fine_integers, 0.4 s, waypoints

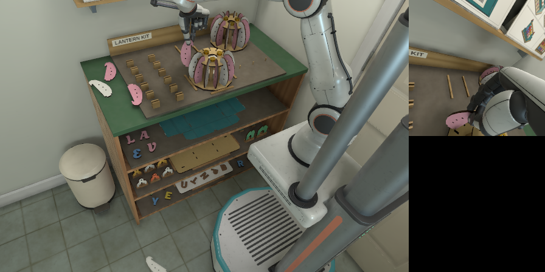R 713 150 1050, 2 -6 -100, 74 -67 5, 0, tips 21 56 176, 34 77 178, 10 77 177, -14 61 79, -31 59 72. Base. Camera -261 678 1699, 54 -37 -75, -49 -87 7
71332,15003,104977,28173,12518,-123,0,2123,5632,17616,3398,7669,17780,967,7747,17747,-1397,6128,7933,-3115,5943,7185,0,0,0

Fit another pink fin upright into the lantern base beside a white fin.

70423,12682,104791,29025,11295,201,0,2500,9099,16115,2992,6006,17068,766,6097,16857,-1415,6163,7908,-3043,5897,7263,4,1,0
